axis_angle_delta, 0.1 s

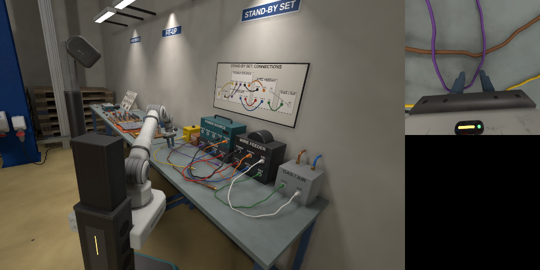R 722 87 27, -8 -20 -98, -93 37 0, 35. Base. Camera -637 -457 616, 93 19 -31, 23 -97 7

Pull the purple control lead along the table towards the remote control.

position: 0.0 0.0 0.0; rotation: 0.45 -0.62 0.64 0.1; gripper: 7.5
base: 0.0 0.0 0.0
